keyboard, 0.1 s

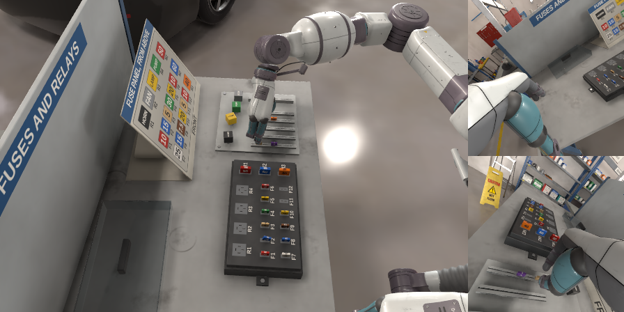R 88 856 780, -4 100 -9, -33 -10 -94, 2, tips 21 42 153, 24 74 154, 9 54 93. L 244 617 155, 0 100 0, 100 0 -4, 119, tips 22 14 152, 30 -130 154, 6 -130 154. Camera 905, 1 77 63, 100 -1 0

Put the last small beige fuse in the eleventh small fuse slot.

R> f7 s1
